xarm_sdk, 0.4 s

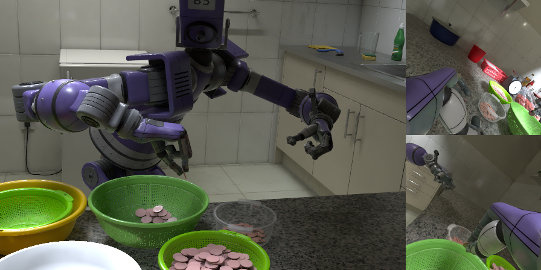R 342 -422 156, 35 24 -90, 75 50 43, 0, tips 15 38 125, 17 51 125, 6 44 64, -10 42 58. L 487 -100 147, -45 -82 -34, -88 48 0, 27, tips 16 -18 107, 16 -76 107, 6 -43 74, -10 -40 66. Camera 879 -1285 546, -47 83 -29, 86 51 5
right.set_servo_cartesian([342.3, -421.8, 156.4, 154.8, -0.5, 123.8])
right.set_gripper_position(0)
right.move_thumb(14.9, 38.0, 124.6)
right.move_index(17.0, 50.9, 125.4)
right.move_middle(6.0, 44.4, 64.4)
right.move_ring(-9.9, 42.0, 57.6)
left.set_servo_cartesian([486.5, -99.9, 147.1, -179.9, -69.9, -118.8])
left.set_gripper_position(240)
left.move_thumb(16.2, -17.6, 106.9)
left.move_index(16.1, -75.9, 107.5)
left.move_middle(6.3, -43.5, 74.0)
left.move_ring(-9.9, -40.3, 65.9)

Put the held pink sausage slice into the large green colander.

right.set_servo_cartesian([305.8, -474.8, 112.6, 157.9, 0.1, 118.7])
right.move_thumb(16.9, 46.0, 121.6)
right.move_index(18.4, 42.4, 122.9)
right.move_middle(6.0, 44.0, 64.6)
right.move_ring(-9.9, 42.0, 57.5)
left.set_servo_cartesian([486.5, -100.3, 147.2, -179.8, -69.9, -119.0])
left.set_gripper_position(239)
left.move_thumb(15.9, -17.5, 107.5)
left.move_index(16.2, -76.2, 107.7)
left.move_middle(6.3, -43.5, 74.1)
left.move_ring(-9.9, -40.3, 66.1)
